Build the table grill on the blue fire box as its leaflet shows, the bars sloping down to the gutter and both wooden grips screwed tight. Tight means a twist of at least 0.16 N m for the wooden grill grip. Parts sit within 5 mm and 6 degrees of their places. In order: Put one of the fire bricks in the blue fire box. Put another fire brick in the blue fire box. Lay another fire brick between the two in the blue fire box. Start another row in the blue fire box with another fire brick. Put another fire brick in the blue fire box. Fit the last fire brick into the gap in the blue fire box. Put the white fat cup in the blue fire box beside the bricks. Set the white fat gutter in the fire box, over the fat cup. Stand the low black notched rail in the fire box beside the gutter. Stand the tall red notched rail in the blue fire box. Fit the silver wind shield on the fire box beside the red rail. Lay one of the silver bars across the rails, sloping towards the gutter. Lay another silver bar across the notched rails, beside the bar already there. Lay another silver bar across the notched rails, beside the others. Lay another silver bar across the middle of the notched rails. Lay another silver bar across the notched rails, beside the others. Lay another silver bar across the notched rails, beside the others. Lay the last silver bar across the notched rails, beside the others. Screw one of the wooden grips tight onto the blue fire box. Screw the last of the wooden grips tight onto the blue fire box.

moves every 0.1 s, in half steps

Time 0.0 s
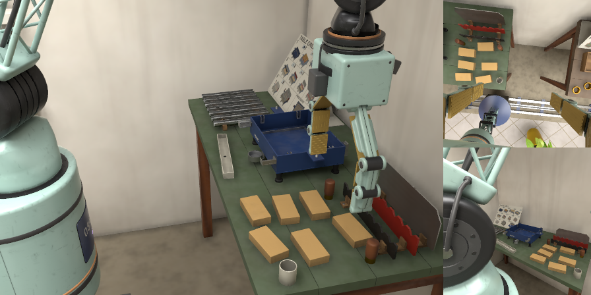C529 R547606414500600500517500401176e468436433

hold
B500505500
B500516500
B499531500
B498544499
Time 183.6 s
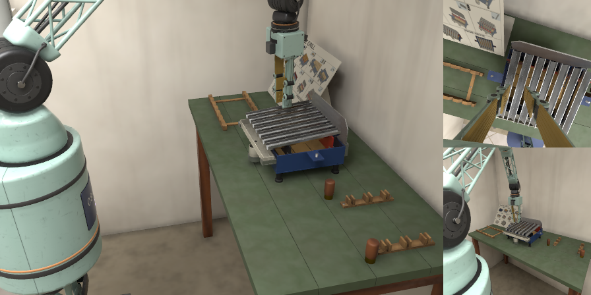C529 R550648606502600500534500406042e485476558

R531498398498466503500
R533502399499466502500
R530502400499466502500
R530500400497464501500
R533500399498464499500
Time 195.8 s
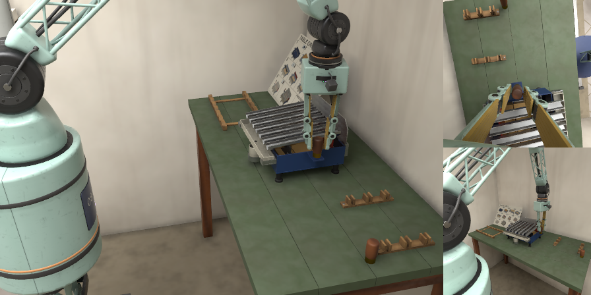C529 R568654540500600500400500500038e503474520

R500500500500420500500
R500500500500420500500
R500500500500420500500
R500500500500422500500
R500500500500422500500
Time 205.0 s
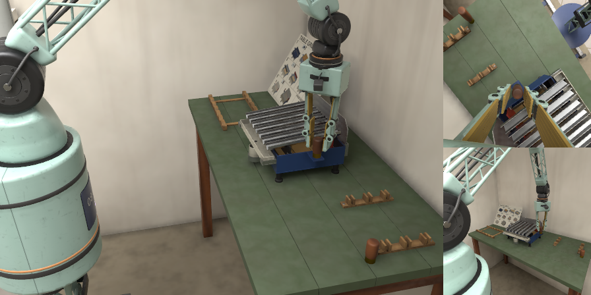C529 R568655541500600500411500546038e503474520

R500500500500420500500
R500500500500420500500
R500500500500420500500
R500500500500420500500
R500500500500420500500
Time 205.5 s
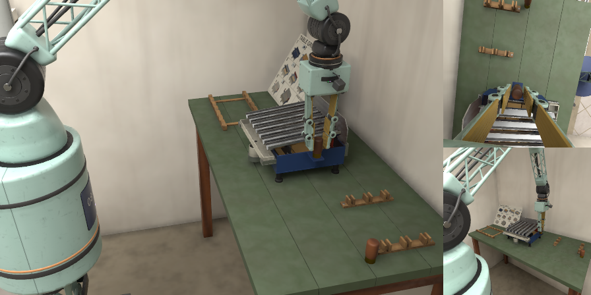C529 R568655540500600500402500479038e503474520

R500500500500420500500
R500500500500420500500
R500500500500420500500
R500500500500420500500
R500500500500420500500
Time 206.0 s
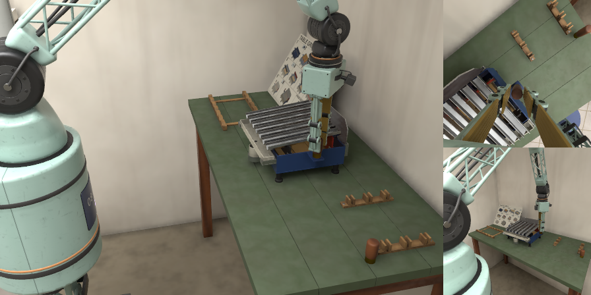C529 R568655540500600500451500413038e503474520

R500500500500420500500
R500500500500420500500
R500500500500422500500
R500500500500420500500
R502500501500420500500
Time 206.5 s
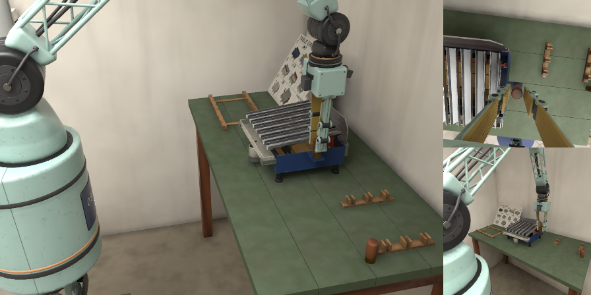C529 R568655540500600500526500403038e503474520

R500500500500420500500
R500500500500420500500
R500500500500420500500
R500500500500422500500
R500500500500422500500
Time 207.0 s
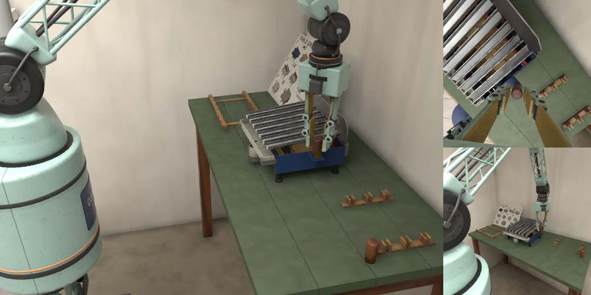C529 R568655541500600500581500442038e503474520

R500500500500420500500
R500500500500420500500
R500500500500420500500
R500500500500420500500
R500500500500420500500
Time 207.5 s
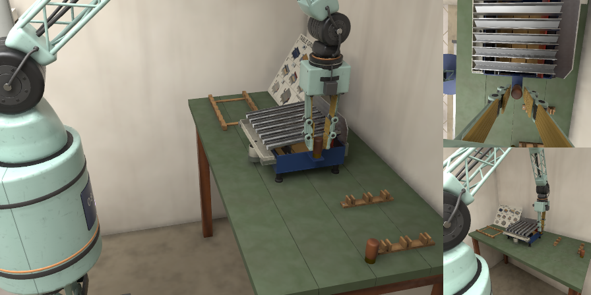C529 R568655541500600500598500522038e503474520

R500500500500420500500
R500500500500422500500
R498500499500420500500
R500500500500420500500
R500500500500420500500
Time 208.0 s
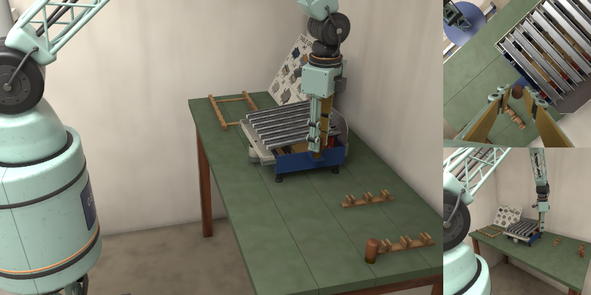C529 R568655541500600500555500583038e503474520

R500500500500420500500
R500500500500422500500
R500500500500428500500
R500500500500458500500
hold
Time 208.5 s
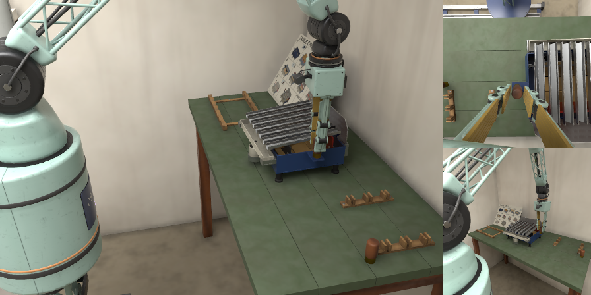C529 R568655541500600500494500600038e503474520

R500500500500500500500
hold
R500500500500500500482
hold
hold
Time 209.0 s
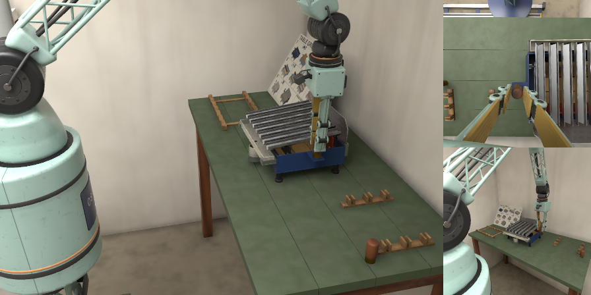C529 R568655541500600500493500600029e503474520

hold
hold
hold
R500498500500508500500
R500498500500538500490
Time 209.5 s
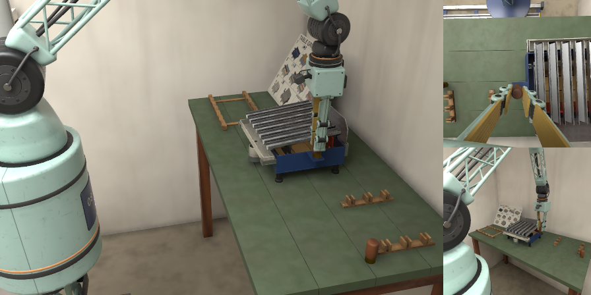C529 R568655541500600500499500600028e503474520

R500500500500566500500
R500500500500578500500
R500500500500580500500
R500500500500580500500
R500500500500580500500
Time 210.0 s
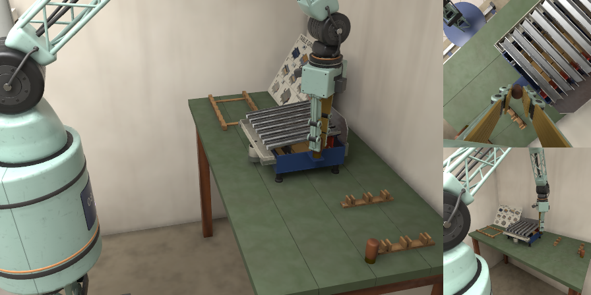C529 R568655541500600500567500574028e503474520

R500500500500580500500
R500500500500580500500
R500500500500580500500
R500500500500580500500
R500500500500580500500
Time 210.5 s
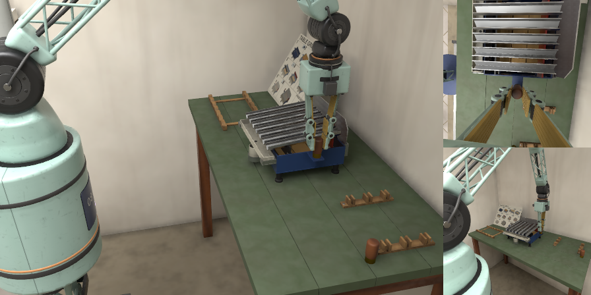C529 R568655540500600500600500506028e503474520

R500500500500580500500
R500500500500580500500
R500500500500578500500
R500500500500580500500
R502500501500580500500
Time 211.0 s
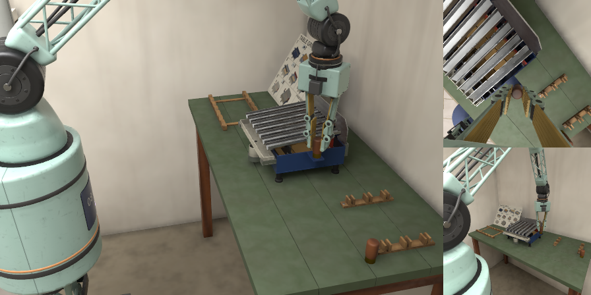C529 R568655540500600500576500435028e503474520

R502500501500580500500
R502500501500580500500
R502500501500580500500
R502500501500580500500
R503500499500580500500
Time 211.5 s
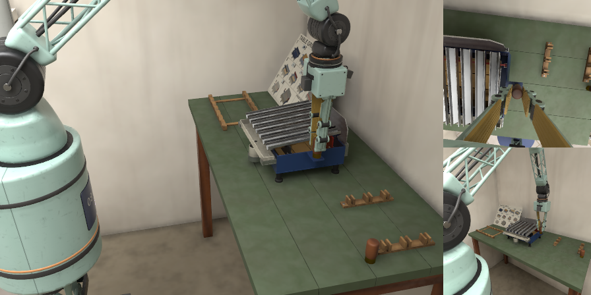C529 R568655541500600500510500401028e503474520

R503500499500580500500
R503500499498580499500
R500500500498580499500
R500500500500580500500
R501500498500578500500
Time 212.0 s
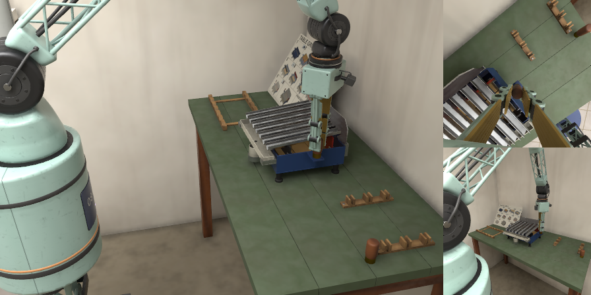C529 R568655541500600500438500421028e503474520

R501500498500580500500
R501500498500580500500
R501500498500580500500
R501500498498580499500
R501500498498580499500
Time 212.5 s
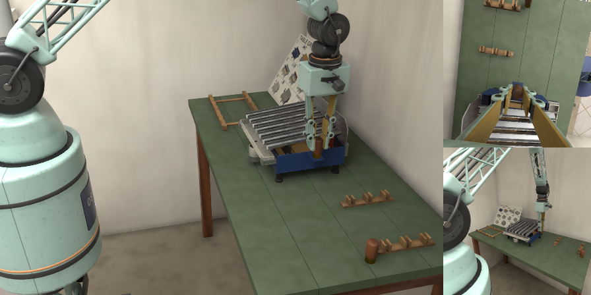C529 R568655541500600500401500486028e503474520

R501500498500580500500
R501500498500580500500
R501500498500580500500
R501500498500580500500
R501500498500580500500
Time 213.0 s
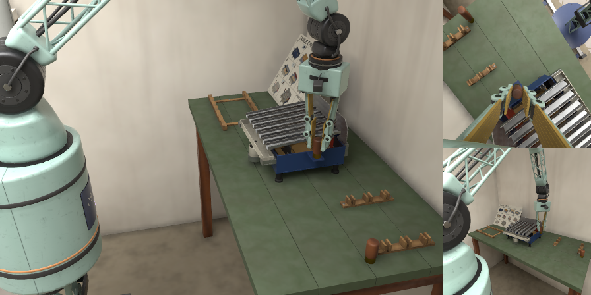C529 R568655541500600500419500559028e503474520

R501500498500580500500
R501500498500568500500
R501500498500536500500
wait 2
R500500500500500500500
hold
